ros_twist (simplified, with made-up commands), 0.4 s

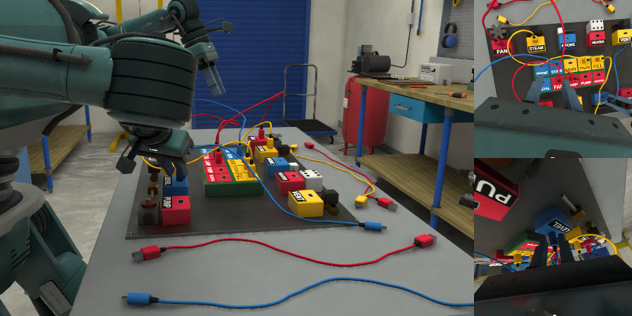R 276 156 65, 13 63 -77, -96 26 5, 21. L 328 400 201, 41 -4 -91, -8 -100 0, 36. Base. Camera 493 -677 336, -10 96 -27, 99 11 0

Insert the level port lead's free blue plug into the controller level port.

right_twist: {linear: {x: 0.003, y: -0.003, z: 0.159}, angular: {x: -0.19, y: 0.06, z: -0.01}}
right_gripper: {position: 0.021}
left_twist: {linear: {x: 0.107, y: -0.115, z: 0.027}, angular: {x: -0.01, y: -0.15, z: 0.05}}
left_gripper: {position: 0.036}
cmd_vel: {linear: {x: 0.000, y: 0.000}, angular: {z: 0.000}}
